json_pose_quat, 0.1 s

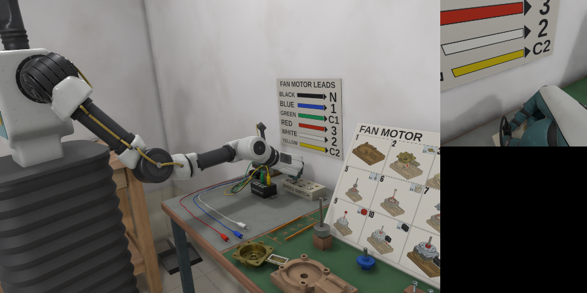R 650 -407 55, 55 33 -76, 55 -84 3, 0, tips 16 37 124, 16 58 126, 6 45 63, -10 43 56, -22 42 51. Base. Camera -238 -1082 480, 62 74 -26, 74 -66 -12
{"arm": {"position": [0.650, -0.407, 0.055], "rotation": [0.082, -0.898, -0.274, -0.333], "gripper": 0.000, "thumb": [0.016, 0.037, 0.124], "index": [0.016, 0.058, 0.126], "middle": [0.006, 0.045, 0.063], "ring": [-0.010, 0.043, 0.056], "little": [-0.022, 0.042, 0.051]}, "base": [0.000, 0.000, 0.000]}

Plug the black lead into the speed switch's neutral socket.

{"arm": {"position": [0.650, -0.406, 0.051], "rotation": [0.084, -0.900, -0.273, -0.330], "thumb": [0.017, 0.058, 0.116], "index": [0.020, 0.037, 0.117], "little": [-0.021, 0.041, 0.052]}}
